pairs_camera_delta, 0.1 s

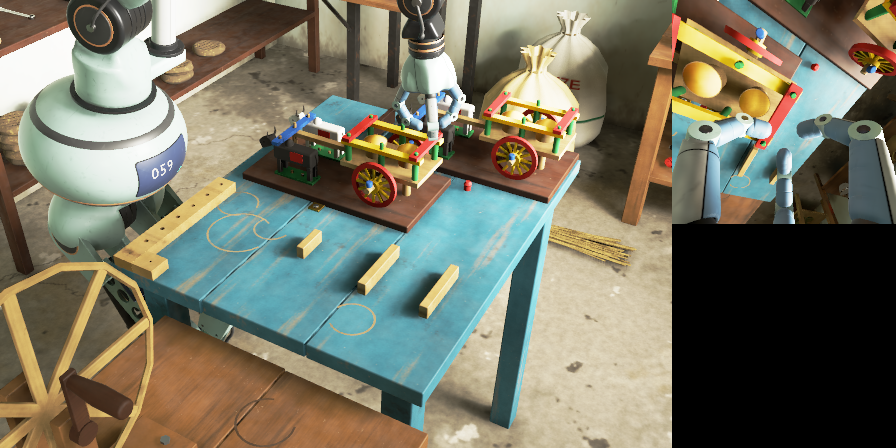R 167 -163 1409, 11 81 58, 85 22 -47, 32, tips 0 -24 132, 20 12 133, -21 12 132. Base. Camera 849, -1 -81 -58

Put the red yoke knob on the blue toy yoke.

position x=+0 y=+0 z=+0 grip=+9 thumb thumb_x=+0 thumb_y=-7 thumb_z=+6 index index_x=+6 index_y=+3 index_z=+6 middle middle_x=-6 middle_y=+3 middle_z=+6
